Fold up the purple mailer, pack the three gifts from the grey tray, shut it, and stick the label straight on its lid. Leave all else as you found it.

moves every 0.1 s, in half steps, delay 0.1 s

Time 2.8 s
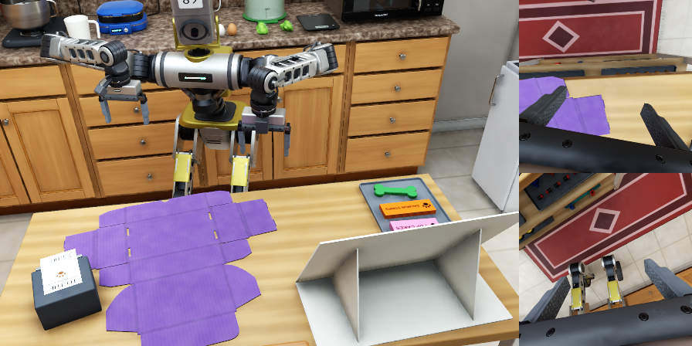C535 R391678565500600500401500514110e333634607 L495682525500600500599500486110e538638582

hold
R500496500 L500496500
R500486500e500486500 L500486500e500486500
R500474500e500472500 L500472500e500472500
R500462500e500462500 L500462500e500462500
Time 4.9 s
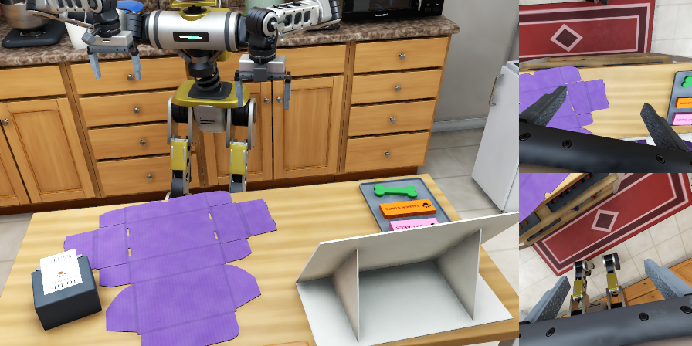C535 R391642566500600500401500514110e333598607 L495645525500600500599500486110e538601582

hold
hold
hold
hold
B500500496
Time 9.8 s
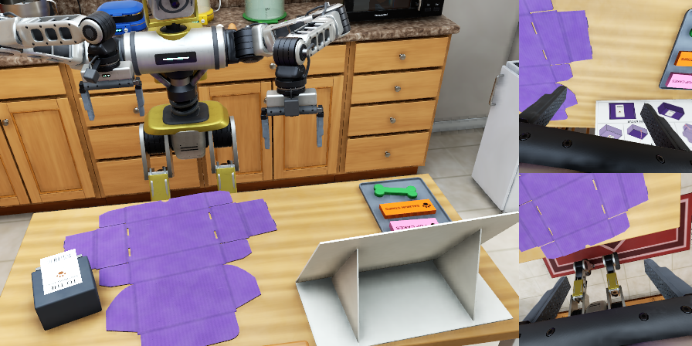C535 R405641507500600500401500486110e338597530 L511654482505597477599493491110e540605559

L459526439468540491500
L449524439466544491500
L436522438463548491500
L424518442460554490500
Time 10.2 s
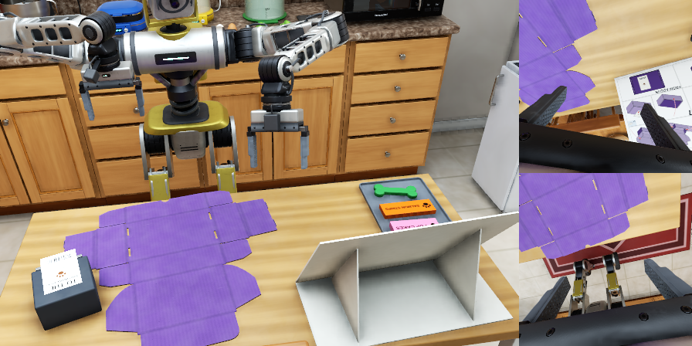C535 R405641507500600500401500486110e338597530 L499659469499588452591480463110e539609555

L413512448456558491500
L410502457453560491500
L418490464450562487500
L433478471445560484500e506516501
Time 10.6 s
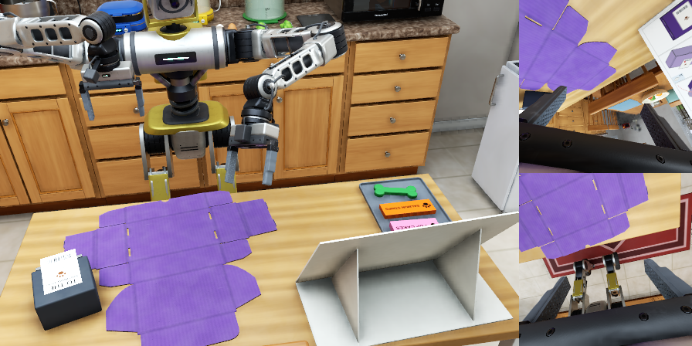C535 R405641507500600500401500486110e338597530 L479659458476565428560452437110e539615552

L453466481440558480500e514512512
L473458490436558475500e522512523
L485456504436556471500e527514530
L487458520435558467500e527512532
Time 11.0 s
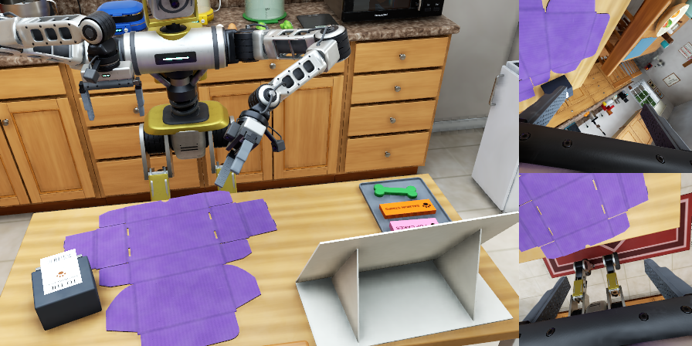C535 R405641507500600500401500486110e338597530 L474652457455538419527419447110e543617556

L479460538433562461500
L467464555429566456500
L453468568425568451500e513504520
L445476577425568447500e510508513
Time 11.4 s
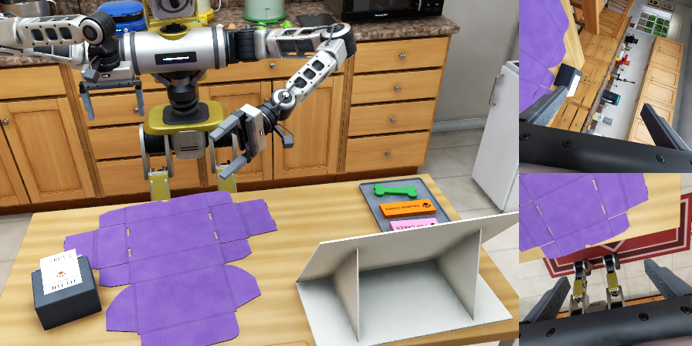C535 R405642507500600500401500486110e338598530 L465643470424517437475403504110e547618562

L446486581425568444500e505504506
L451498582425566444500
L463514581426566445500
L478528577429566443500e499498498
